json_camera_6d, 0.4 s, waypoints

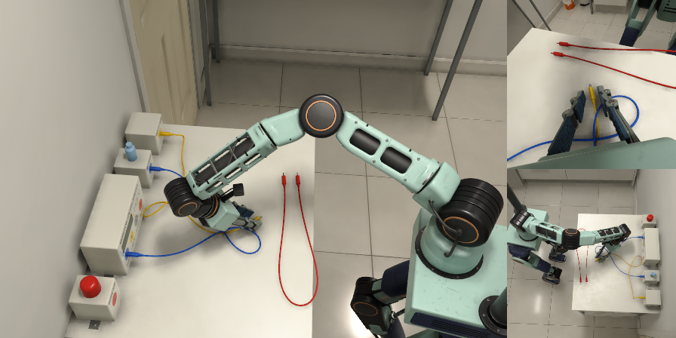R -8 130 1403, 53 24 81, 52 66 -54, 31. Base. Camera 1184, 1 -64 -77
{"arm": {"position": [-0.008, 0.130, 1.403], "rotation": [0.662, -0.715, -0.224, 0.524, 0.656, -0.543], "gripper": 0.031}, "base": [0.000, 0.000, 0.000]}

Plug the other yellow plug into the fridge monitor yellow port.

{"arm": {"position": [-0.007, 0.132, 1.407], "rotation": [0.662, -0.715, -0.224, 0.524, 0.656, -0.544], "gripper": 0.021}, "base": [0.000, 0.000, 0.000]}
